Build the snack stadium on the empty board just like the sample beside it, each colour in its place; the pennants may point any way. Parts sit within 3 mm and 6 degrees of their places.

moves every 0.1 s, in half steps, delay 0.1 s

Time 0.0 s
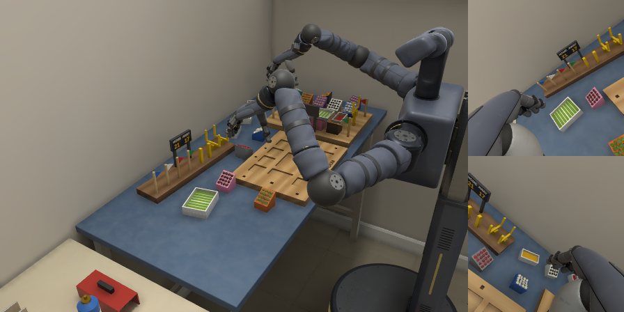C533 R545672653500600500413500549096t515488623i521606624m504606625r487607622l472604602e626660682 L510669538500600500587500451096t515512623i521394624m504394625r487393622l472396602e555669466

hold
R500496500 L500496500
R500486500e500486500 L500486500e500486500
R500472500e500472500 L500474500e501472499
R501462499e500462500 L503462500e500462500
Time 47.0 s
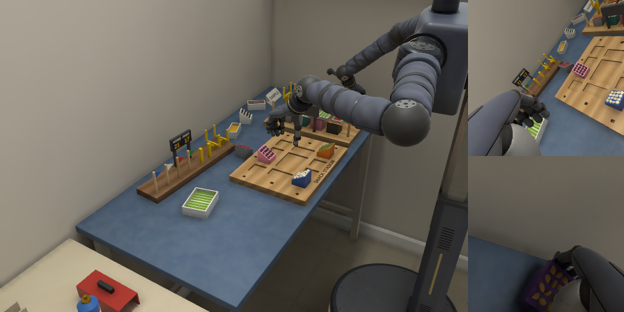C533 R642743744500600500580500560050t516516624i521581625m504581625r487579621l472579609e670641693 L538669534500600500551500414062t515491624i521415625m505415625r488415622l472412609e587611442

R500498500
R500472497500496500500
R496438493500492500500r500497500
R489414478500476500500
R483408459500456500500
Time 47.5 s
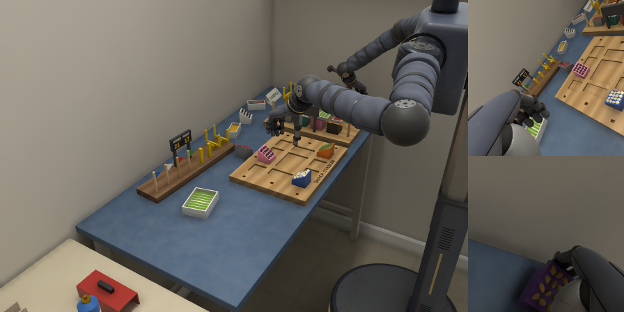C533 R641731742501600500574500567050t516516624i521580625m504580625r487579622l472577609e678633696 L538668534500600500551500414062t515491624i521415625m505415625r488415622l472412609e587611442

R478416448500444500500
R472432442499438501500
R471448440499436501500
R471458440500436500500
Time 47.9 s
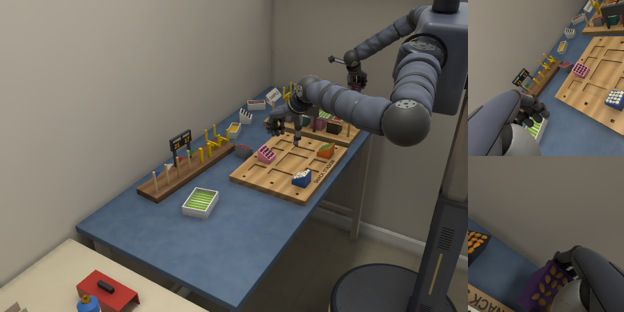C533 R636717731500600500543500590050t516516624i521580625m504580625r487579622l472576609e692623696 L538668533500600500551500414062t515491624i521415625m505415625r488415622l472412609e587611442

R471464440500434500500
R472466442499434501500
R474470440499436501500
R472474439500436500500
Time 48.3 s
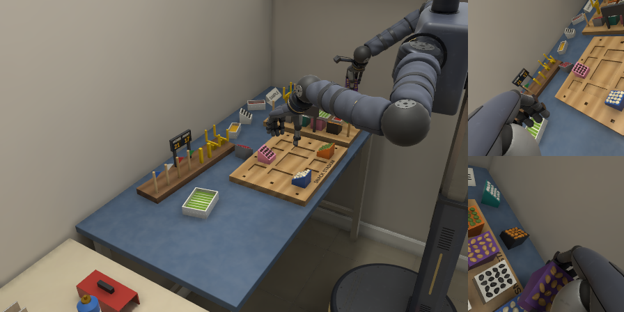C533 R630709718500600500495500600049t516516624i521580625m504580625r487579622l472576609e701618694 L538668534500600500551500414062t515491624i521415625m505415625r488415622l472412609e587611442

R471478440500434500500
R471480443500434500500
R472480442497436500500
R474482440497436500500
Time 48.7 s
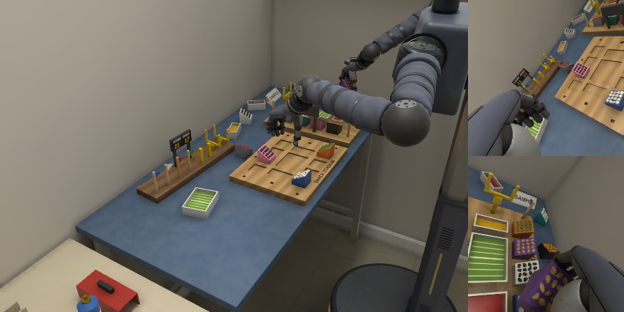C533 R624704705501600501447500585049t516516624i521580625m504580625r487579622l472576609e707615692 L538668534500600500551500414062t515491624i521415625m505415625r488415622l472412609e587611442

R472484442500436500500
R472486442500436500500
R471488440499434501500
R472490442499434501500
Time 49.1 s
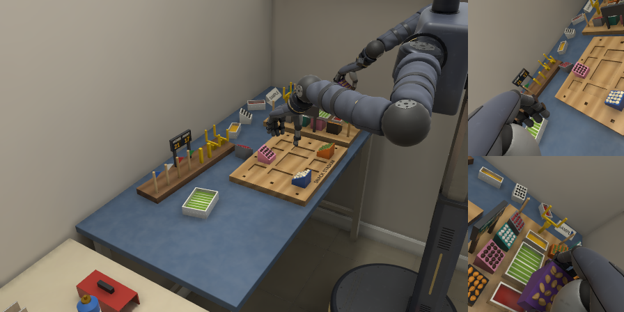C533 R617701692501600500413500550049t516516624i521580625m504580625r487579622l472576609e708613692 L538668534500600500551500414062t515491624i521415625m505415625r488415622l472412609e587611442

R472490442500434500500t499514498
R472490442500434500500
R471492443500436500500e472506514
R471496443500436500500e461504516
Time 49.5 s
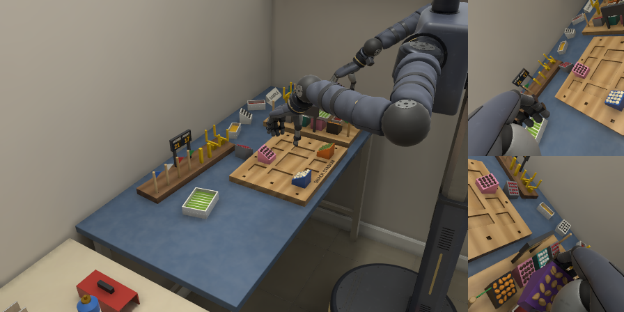C533 R611699677500600500400500496050t515516624i521580625m504580625r487579622l472576609e705615693 L538668534500600500551500414062t515491624i521415625m505415625r488415622l472412609e587611442

R471496440500434500500
R474498440500432500500
R474500440500434500500
R472500439499434501500
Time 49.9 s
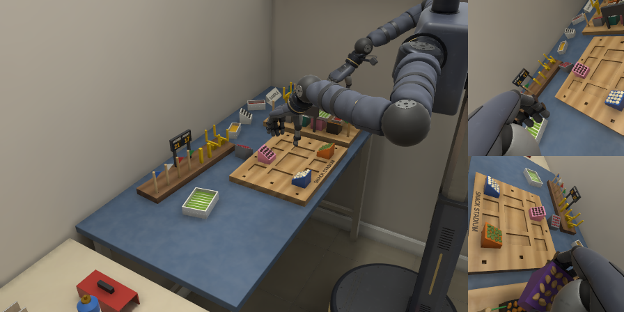C533 R604698664500600501414501449049t515516624i521580625m504580625r487579622l472576609e693617697 L538668534500600500551500414062t515491624i521415625m505415625r488415622l472412609e587611442

R472500439499434501500
R471502440500434500500
R472506442500434500500
R472506442500434500500
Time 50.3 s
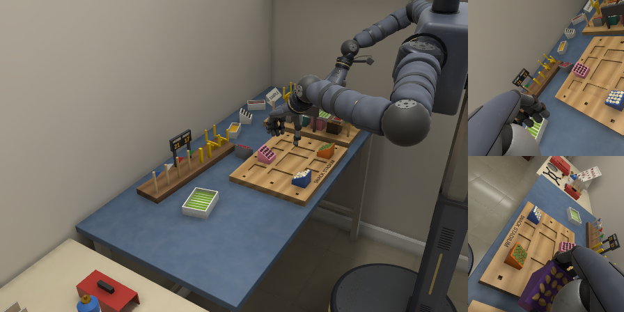C533 R599699653500600500444500417049t515516624i521580625m504580625r487579622l472576609e676621698 L538668534500600500551500414062t515491624i521415625m505415625r488415622l472412609e587611442

R472508442500434500500e403518493
R471510440500436500500
R471512440500436500500
R474516440500434500500
